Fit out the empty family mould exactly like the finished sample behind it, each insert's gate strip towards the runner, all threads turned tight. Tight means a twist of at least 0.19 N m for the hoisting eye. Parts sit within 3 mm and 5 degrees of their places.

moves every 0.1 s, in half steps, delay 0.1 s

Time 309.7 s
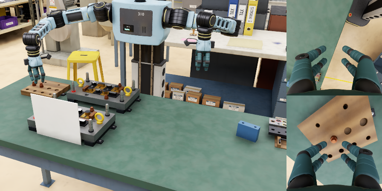C527 R357664621500600500562500421035t519475631i519526631m481526631r481475631e371598696 L569628582501600500507500600038t519527631i519473631m481473631r481528631e615594640

R498534501
R498538501
R498536501
R500528503
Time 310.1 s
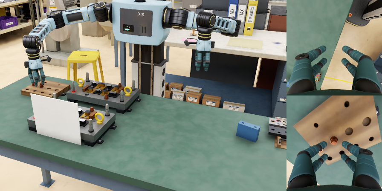C527 R357668621500600500562500421035t519475631i519526631m481526631r481475631e371599695 L569628582500600500507500600038t519527631i519473631m481473631r481528631e615594640

R500516503
hold
R501502502
hold
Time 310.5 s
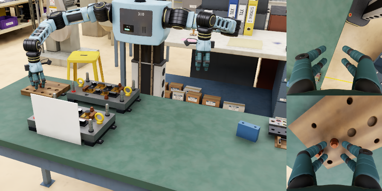C527 R356672621500600500562500421035t519475631i519526631m481526631r481475631e371600695 L569628582501600500507500600038t519527631i519473631m481473631r481528631e615594640

R501500502
hold
Rt500512500i500487499m500489500r500511500
hold
Rt500512500i500487500m500489500r500512500
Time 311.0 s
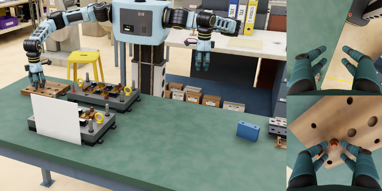C527 R357672621500600500562500421025t519480631i519521631m481522631r481479631e371600695 L569628582501600500507500600038t519527631i519473631m481473631r481528631e615594640

Rt500505500i500495500m500495500r500505500
Rt500500499i500501499m500496500r500505500
Rt500503499i500496499m500499500r500501500
Rt500508497i500488496m500493497r500507497
Rt500513496i500481493m500487494r500513494
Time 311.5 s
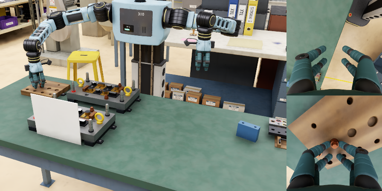C527 R357672621500600500562500421015t519485631i519517632m481513630r481488631e371600695 L569628582501600500507500600038t519527631i519473631m481473631r481528631e615594640

Rt500515494i500477490m500483492r500517491
Rr500513494
R501498502m500490495r500510495
R501496502
R501484502
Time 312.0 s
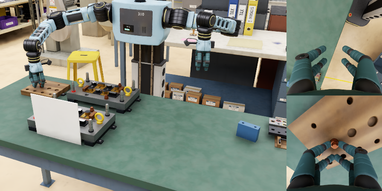C527 R357672621500600500562500421014t519486631i519516631m481506628r481495628e371600695 L569628582501600500507500600038t519527631i519473631m481473631r481528631e615594640

R501466502
R504436499500496500500
R512402495500492500500
R531382485500488500500
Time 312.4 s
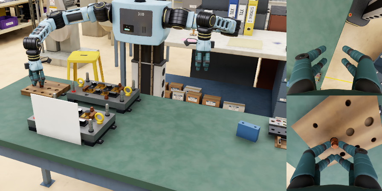C527 R357666621500600499563500422014t519486631i519516631m481506628r481495628e371598696 L569628582501600500507500600038t519527631i519473631m481473631r481528631e615594640

R557378471502484499500
R588398456503480500500
R613428443503476500500
R630460434502474499500
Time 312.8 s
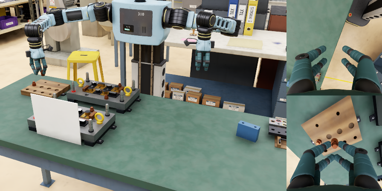C527 R364650617500600500568500427014t519486631i519516631m481506628r481495628e371595694 L569628583501600500507500600038t519527631i519473631m481473631r481528631e615594640

R636480429500474500500
R639492430499472498500e524510410
R640496428499472498500e530504405
R640500431499472498500e539506400
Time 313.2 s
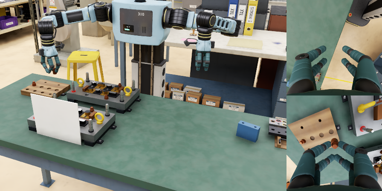C527 R385645606500600500578501437014t519486631i519516631m481506628r481495628e373597681 L569628582501600500507500600038t519527631i519473631m481473631r481528631e615594640

R640498428500474500500
R639506430500474500500
R639518430499476498500
R625542438499478498500
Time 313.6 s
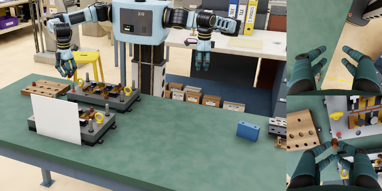C527 R407645594499600501586501450014t519486631i519516631m481506628r481495628e380598665 L569628582501600500507500600038t519527631i519473631m481473631r481528631e615594640

R604570450499480498500
R573584466499484498500
R542582481
R518560493497494500500
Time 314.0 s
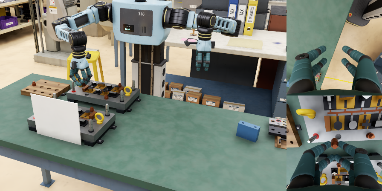C527 R425654585500600502592501460014t519486631i519516631m481506628r481495628e390602653 L569628582500600500507500600038t519527631i519473631m481473631r481528631e615594640

hold
R500514503
hold
hold
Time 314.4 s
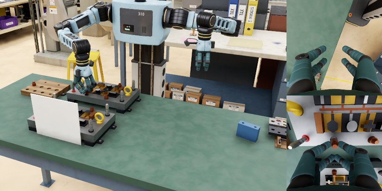C527 R427661583500600501593501462014t519486631i519516631m481506628r481495628e392605652 L569628582500600500507500600038t519527631i519473631m481473631r481528631e615594640

hold
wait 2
R497498503
R495498504
hold
